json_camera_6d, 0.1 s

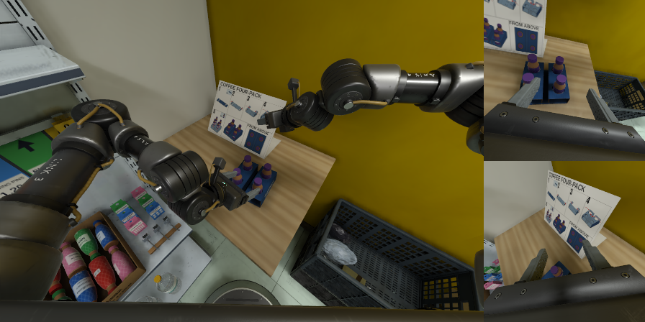R 100 -149 578, -32 -16 93, 92 -29 26, 68. L 9 70 525, 59 -11 80, 73 50 -47, 90. Base. Head 1 47. Camera 618, 0 -68 -73
{"right": {"position": [0.100, -0.149, 0.578], "rotation": [-0.227, -0.944, -0.238, 0.920, -0.288, 0.265], "gripper": 0.068}, "left": {"position": [0.009, 0.070, 0.525], "rotation": [0.346, -0.860, -0.376, 0.726, 0.499, -0.473], "gripper": 0.090}, "base": [0.000, 0.000, 0.000], "head": [0.018, 0.817]}

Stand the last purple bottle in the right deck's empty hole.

{"right": {"position": [0.100, -0.149, 0.579], "rotation": [-0.228, -0.944, -0.238, 0.920, -0.288, 0.265], "gripper": 0.068}, "left": {"position": [0.007, 0.072, 0.516], "rotation": [0.364, -0.856, -0.366, 0.720, 0.508, -0.473], "gripper": 0.090}, "base": [0.000, 0.000, 0.000], "head": [0.018, 0.817]}
